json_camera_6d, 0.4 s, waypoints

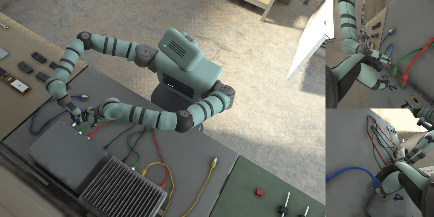R -431 63 1201, -18 72 67, 88 43 -22, 13, tips 12 25 104, 20 52 105, 5 51 105. L -339 67 1107, -42 74 53, 71 63 -32, 34, tips 13 -16 104, 20 -62 105, 5 -63 105. Base. Camera 1141, 9 -53 -85
{"right": {"position": [-0.431, 0.063, 1.201], "rotation": [0.442, -0.546, 0.711, 0.878, 0.426, -0.218], "gripper": 0.013, "thumb": [0.012, 0.025, 0.104], "index": [0.020, 0.052, 0.105], "middle": [0.005, 0.051, 0.105]}, "left": {"position": [-0.339, 0.067, 1.107], "rotation": [0.569, -0.243, 0.786, 0.709, 0.629, -0.318], "gripper": 0.034, "thumb": [0.013, -0.016, 0.104], "index": [0.020, -0.062, 0.105], "middle": [0.005, -0.063, 0.105]}, "base": [0.000, 0.000, 0.000]}

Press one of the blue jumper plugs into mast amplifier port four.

{"right": {"position": [-0.435, 0.067, 1.197], "rotation": [0.414, -0.627, 0.660, 0.901, 0.384, -0.201], "gripper": 0.000, "thumb": [0.014, 0.043, 0.098], "index": [0.019, 0.043, 0.102], "middle": [0.004, 0.041, 0.101]}, "left": {"position": [-0.339, 0.067, 1.107], "rotation": [0.569, -0.243, 0.785, 0.709, 0.629, -0.319], "gripper": 0.035, "thumb": [0.012, -0.016, 0.104], "index": [0.020, -0.063, 0.105], "middle": [0.006, -0.063, 0.105]}, "base": [0.000, 0.000, 0.000]}
